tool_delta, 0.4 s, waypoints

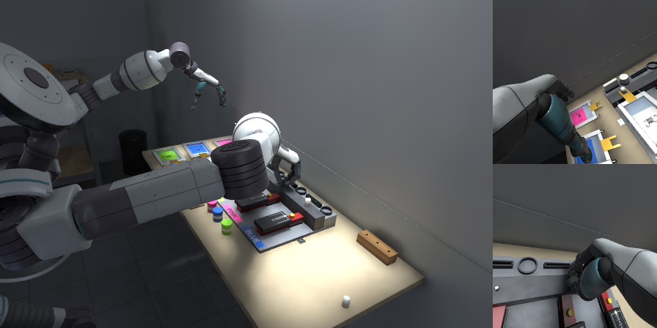R 168 661 1136, -1 100 1, 100 1 -4, 6, tips 16 45 152, 35 73 155, 9 69 153. L -150 493 1499, 0 100 0, -86 0 -51, 119, tips 22 14 152, 30 -130 154, 6 -130 154. Base. Camera 1616, 2 46 89, 100 -4 0

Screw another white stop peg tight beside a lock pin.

R500500498500500500504t501498500i500501500m499502500 L501500499499500500500 B500500500
